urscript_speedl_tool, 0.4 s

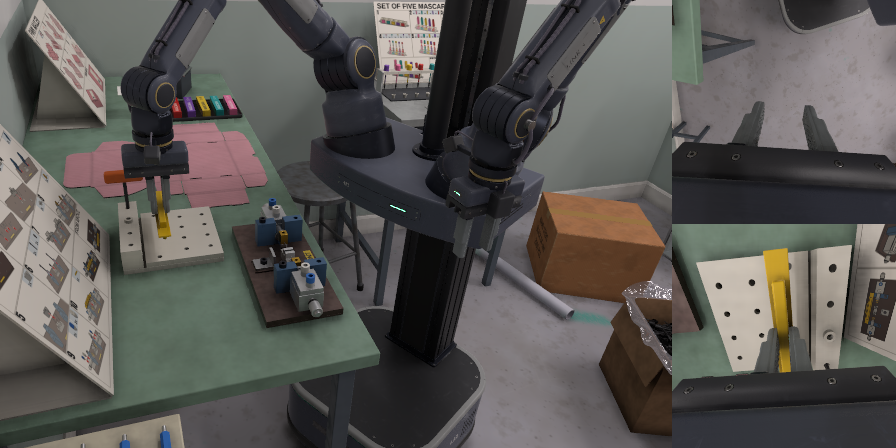R -293 545 914, 0 100 -1, -94 -1 -33, 11. L 259 487 754, 0 100 0, 89 0 45, 44. Base. Camera 633, 4 52 85, 100 -7 0

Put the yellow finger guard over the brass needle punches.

speedl(in_tool([0.119, -0.214, -0.086, 0.00, 0.00, 0.00]), a=5) # right
rq_move(254) # right
speedl(in_tool([-0.001, 0.001, 0.000, 0.00, 0.00, 0.00]), a=5) # left
rq_move(154) # left
set_base([0.000, 0.000, 0.000])
